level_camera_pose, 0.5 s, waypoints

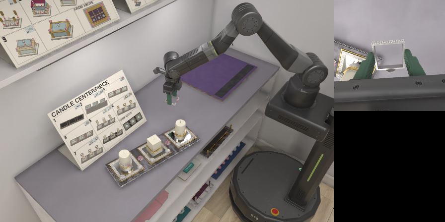R 20 976 1135, 1 100 0, 41 -1 91, 53. Base. Camera 1107, 0 68 73, 100 1 0
R505744534501600500541499591053 B500500500

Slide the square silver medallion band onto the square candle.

R489740488500600500573500568044
